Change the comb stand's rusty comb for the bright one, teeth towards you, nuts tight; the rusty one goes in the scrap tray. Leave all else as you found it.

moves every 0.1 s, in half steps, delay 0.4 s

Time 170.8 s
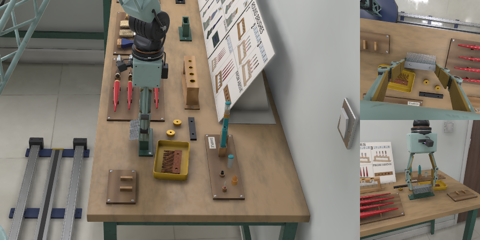C535 R487765625498600499497501600109e448585570

R500510500
R500508500
hold
R497506494
R495506491
R492506491
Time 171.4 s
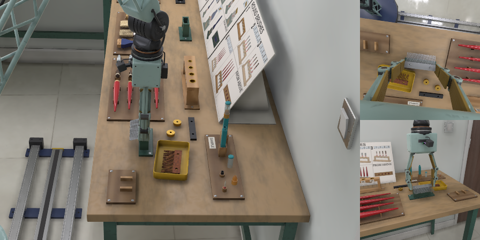C535 R487765625498600499497501600109e448585570

hold
R493506495497500500500
R496506498497504500500
R499506501497506500500
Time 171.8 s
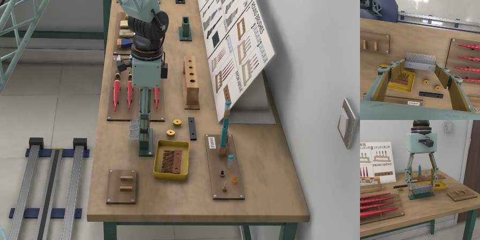C535 R487765625498600499497501600109e448585570

R501504501
R503502503497504500500
R504500502499496499500
R504500502500490500500
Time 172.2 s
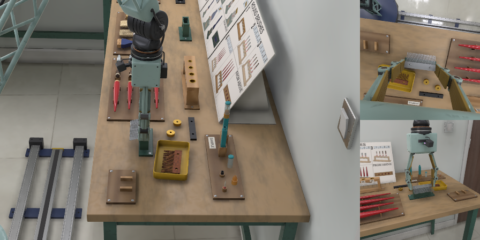C535 R487765625498600499497501600109e448585570

R503504500500488500500
R503504500499494499500
R506506500499504496500
R508506503500506497500
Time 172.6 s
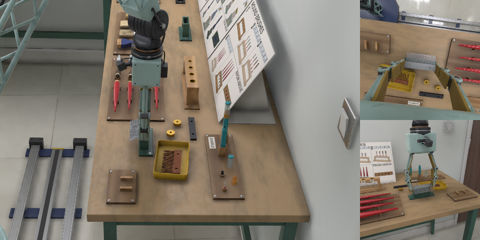C535 R487765625498600498497502600109e448585570

R511504503
R510504502
R506502500499502496500
R503500500499494496500
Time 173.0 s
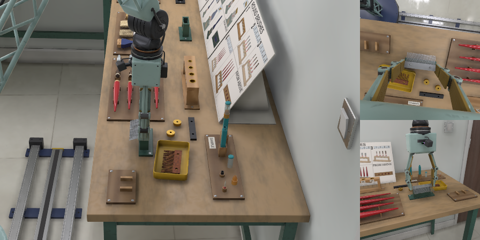C535 R487765625497600498497502600109e449585571

R497496500499490496500
R494498500500488497500
R493502498499496499500
R494506497499504501500
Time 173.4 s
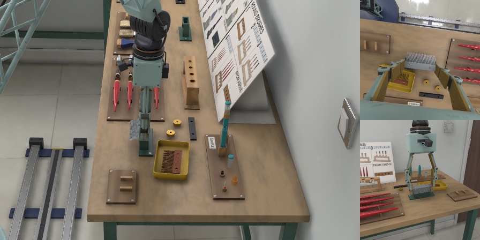C535 R487765625497600498497502600109e449585570

R494508497499506501500
R496508498
R499506499
R500502500499498501500
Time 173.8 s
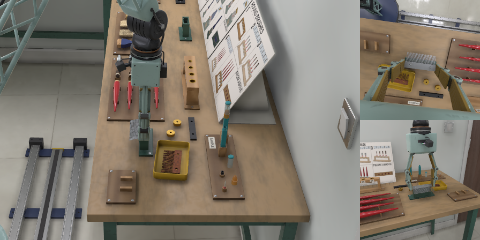C535 R487765625499600498497502600109e448585571

R503500500500490500500
R503502500500486500500
R503504500499490499500
R503506500499500499500
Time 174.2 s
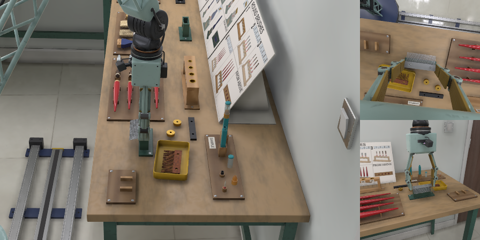C535 R487765625498600498497502600109e448585571

R503506500499506499500
R501504501499506499500
R500504500
R501504499
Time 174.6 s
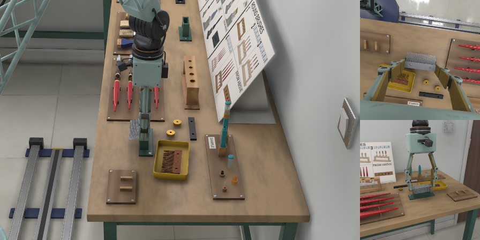C535 R487765625498600498497502600109e448585571

R501506499500500500500
R501506499500492500500
R501504499500486500500
R500504500500484500500
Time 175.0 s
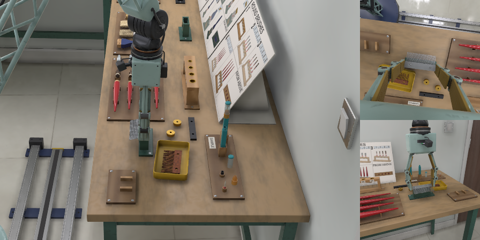C535 R487765625498600497497503600109e448585571

R500504500499490499500
R500506500499496499500
R500506500500502500500
R500504500500506503500
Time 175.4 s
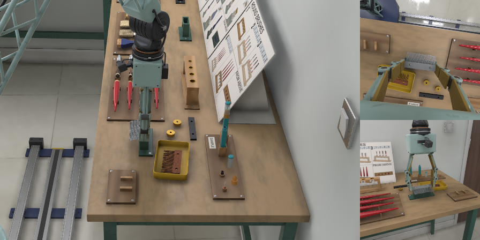C535 R487766625497600498496502600109e449586571

R500500500500510500500
R500502500497510497500
R499504499497508497500
R499506499497504500500
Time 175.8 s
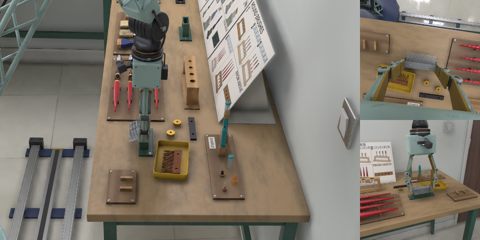C535 R487767625497600497496503600109e449586571

R500506500500498503500
R501506499499494499500
R501502499499494499500
hold
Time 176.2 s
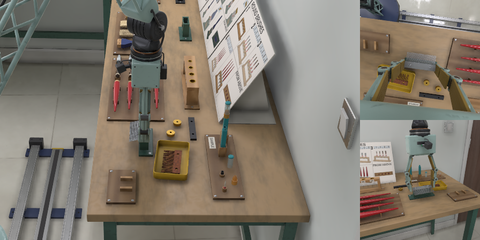C535 R487767625498600496496504600109e449587572

R501504499497498500500
R500506500499502499500
R499506499499506499500
R499506499499508501500
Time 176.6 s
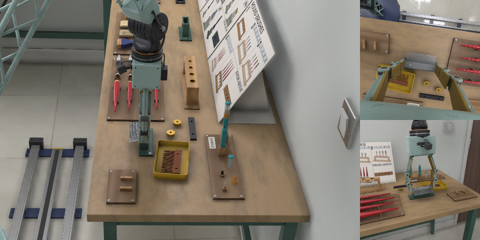C535 R487768625498600496496504600109e449587572

hold
R500506500500506500500
R500506500501502499500
R500504500500498500500
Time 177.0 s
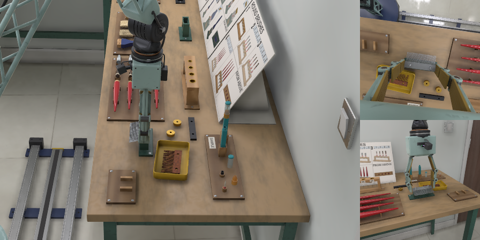C535 R487768625498600497496503600109e449587572

R500500500499500501500
hold
hold
hold
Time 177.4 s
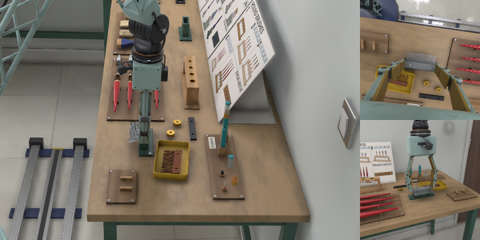C535 R487768625497600499496501600109e449587572

hold
R500500500501500499511
R500498500
R500484500500500497500
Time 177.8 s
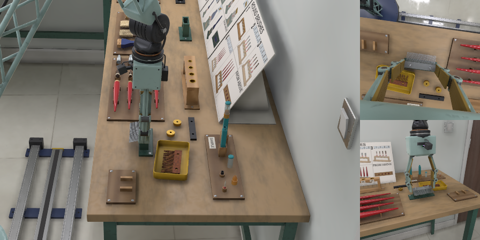C535 R487768625497600498496502600109e449587572

R504470502500500497524
R521460511
R541464522501500499500
R565478536
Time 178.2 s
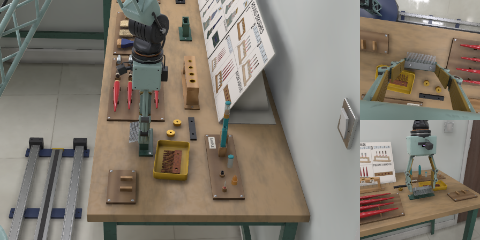C535 R487767625498600498496502600118e449586571

R580492543501500499500
R591504549
R591506547
R590514548
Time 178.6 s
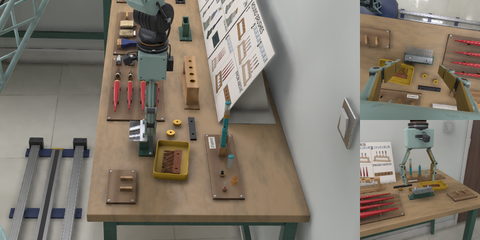C535 R495759629500600499496501600133e450585569

R584530545
R568552536
R548570526
R525564515
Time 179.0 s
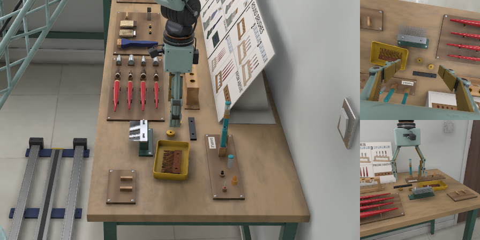C535 R515760640499600499496501600133e460595574

R510546505
R501522499
R500510500
hold
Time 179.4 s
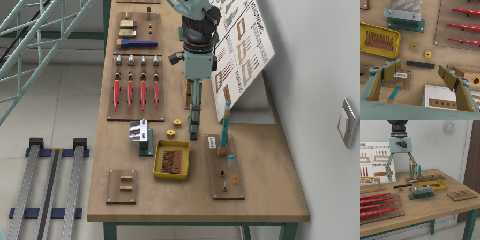C535 R525772646498600498496502600133e469609580

hold
R500506500
R500510500
R500514500
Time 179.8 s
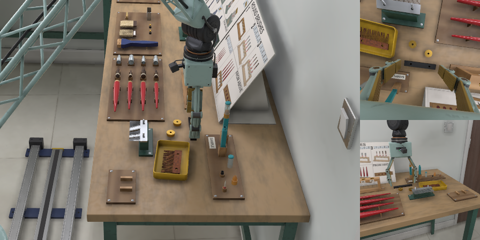C535 R526775646500600500496500600133e470610581

R500514500
R500512500
R500510500
hold
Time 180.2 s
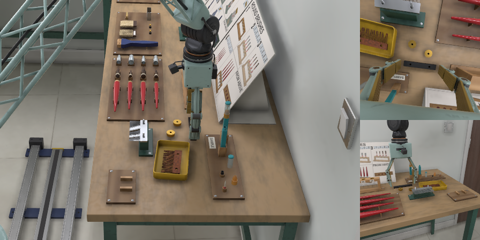C535 R526777646500600500496500600133e470610582

hold
R500500500500500500475
hold
hold
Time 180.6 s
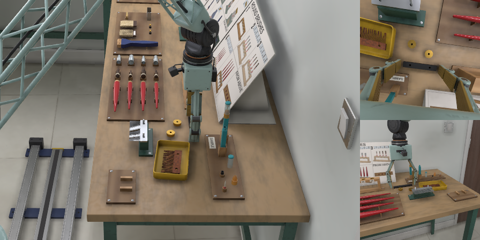C535 R526779646500600500496500600133e471612582

hold
hold
hold
hold
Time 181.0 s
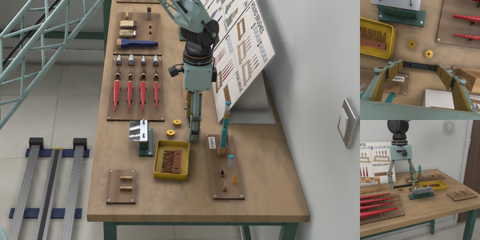C535 R526779646500600500496500600119e471612582

hold
R500488500
R500472500
R496450498
R490438495
R474428486
R456430478
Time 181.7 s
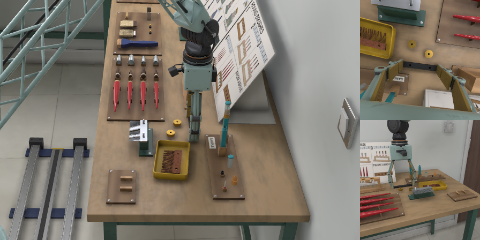C535 R526777646500600500496500600119e470610581

R435446467
R423470460
R416488455
R414496454
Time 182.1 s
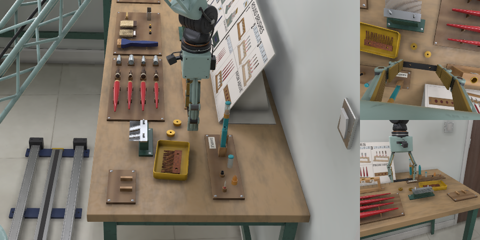C535 R522764644501600500496500600119e463598575

R414500454
R417502457
R431510463
R449520474
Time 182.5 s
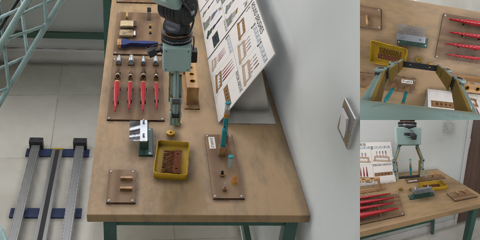C535 R505758635502600501496499600119e452587570

R474518486
R493510495
R500506500
R501508501
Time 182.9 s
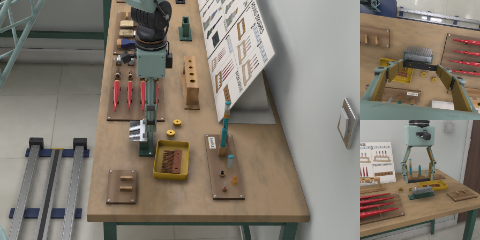C535 R489759626502600501496499600119e445581567

hold
hold
R500500500
hold
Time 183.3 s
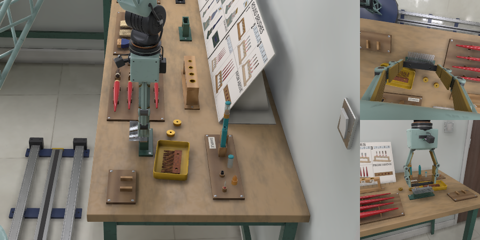C535 R487761625500600500496500600119e446582568

hold
R500500500500502500500
R500502500
R499506499
R500510500
R500510500
